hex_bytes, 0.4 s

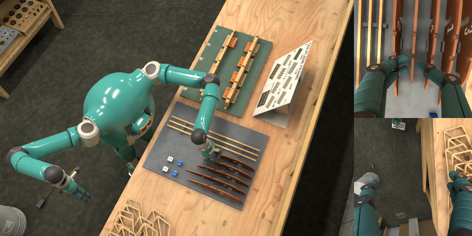R -538 1445 381, 5 100 -1, 84 -5 -54, 126, tips 0 -75 146, 12 74 147, -12 74 147. L 102 1583 572, 36 93 -11, -40 5 -91, 14, tips 0 16 145, 12 -15 147, -12 -15 147. Base. Camera 1681, -5 89 45, 100 6 0

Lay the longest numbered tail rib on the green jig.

800800800800800800000800800800800800800800800800968B6A89082195F7EDE1C800800800800800800800800800800800800
